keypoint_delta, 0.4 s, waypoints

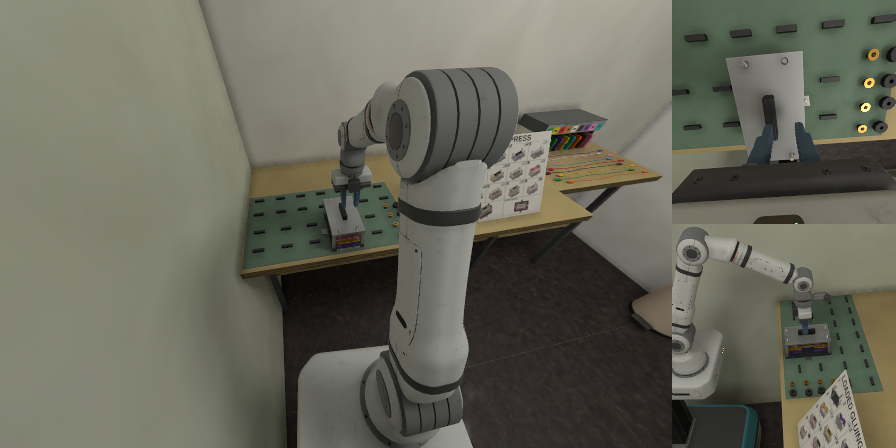R 45 475 558, 0 100 0, 98 0 20, 29. Camera 1456, 0 72 70, 100 0 0

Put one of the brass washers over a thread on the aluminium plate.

R646517476499500500499500499
